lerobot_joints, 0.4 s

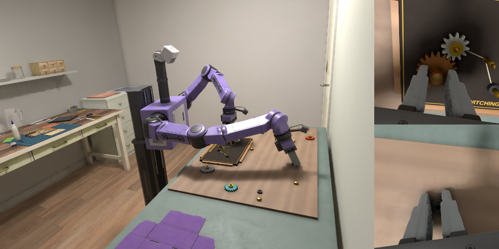R joints 86 24 113 40 -83 -93 -147, 753 -276 827, 39 6 -92, 15 -99 0, 17. L joints 137 3 56 92 -16 -80 -107, 438 -42 860, 0 0 -100, -23 -97 0, 27. Torso joints 556. Base. Camera 650 -1317 1356, -32 89 -31, 95 31 -11
{"right_j1.pos": 86.1, "right_j2.pos": 24.2, "right_j3.pos": 113.1, "right_j4.pos": 40.5, "right_j5.pos": -82.9, "right_j6.pos": -93.3, "right_j7.pos": -146.9, "right_grip.pos": 18, "left_j1.pos": 137.1, "left_j2.pos": 2.8, "left_j3.pos": 56.1, "left_j4.pos": 92.1, "left_j5.pos": -16.3, "left_j6.pos": -80.0, "left_j7.pos": -106.9, "left_grip.pos": 29, "t1.pos": 556.3, "forward.pos": 0.0, "left.pos": 0.0, "turn_left.pos": 0.0}

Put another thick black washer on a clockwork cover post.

{"right_j1.pos": 88.2, "right_j2.pos": 24.6, "right_j3.pos": 113.3, "right_j4.pos": 41.9, "right_j5.pos": -81.1, "right_j6.pos": -96.7, "right_j7.pos": -144.6, "right_grip.pos": 0, "left_j1.pos": 138.0, "left_j2.pos": 3.2, "left_j3.pos": 56.3, "left_j4.pos": 90.3, "left_j5.pos": -16.0, "left_j6.pos": -81.6, "left_j7.pos": -107.4, "left_grip.pos": 29, "t1.pos": 556.3, "forward.pos": 0.0, "left.pos": 0.0, "turn_left.pos": 0.0}
